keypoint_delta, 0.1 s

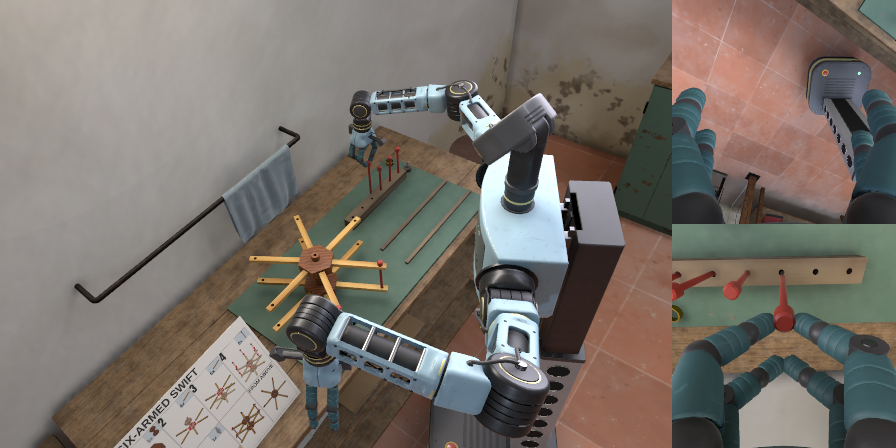R -41 1183 1392, -5 100 1, -64 -3 -77, 10, tips 19 -13 130, 19 13 131, -19 6 128, -19 -7 128. L -115 921 448, 0 100 0, 17 0 99, 112, tips 19 66 131, 19 -66 131, -19 -66 131, -19 66 131. Base. Camera 1404, -8 73 68, 99 11 0

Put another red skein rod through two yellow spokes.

R492451466495499493507500509t500508496i500485494m500494497r500506497 L500500500500500500500500500
